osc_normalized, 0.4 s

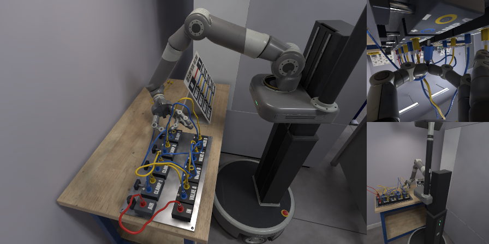R 548 122 111, -36 86 -35, -93 -31 18, 0, tips 0 -12 159, 30 103 174, 0 9 161, -30 95 176. Base. Camera 430 793 747, 6 -76 -65, -100 -6 -2

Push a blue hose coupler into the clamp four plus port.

[0.002, 0.011, -0.073, 0.000, 0.000, 0.000, 1.00, 0.000, 0.000, 0.000, 0.000, 0.000, 0.000, 0.000, 0.000, 0.000, 0.000, 0.000, 0.000, 0.000, 0.000, 0.000]
